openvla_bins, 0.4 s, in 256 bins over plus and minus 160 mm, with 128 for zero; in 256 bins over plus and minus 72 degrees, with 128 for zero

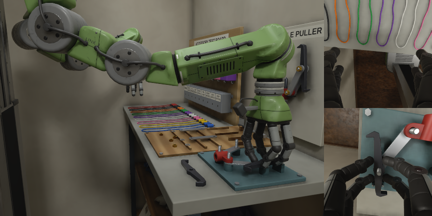R 239 117 568, 2 99 15, -40 -13 91, 13, tips 18 -14 146, 18 15 146, -18 16 146, -18 -15 146. L -136 -80 1205, 1 98 18, 31 17 -94, 126, tips 18 74 147, 18 -74 147, -18 -74 147, -18 74 147. Base. Camera 259, -1 -98 -18

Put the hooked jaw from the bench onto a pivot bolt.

101 102 127 129 163 134 55 128 122 128 128 131 128 128 133 128 128 123 129 128 128 128 128 128 128 255 128 128 128 128 128 128 128 128 128 128 128 128 128 128 128
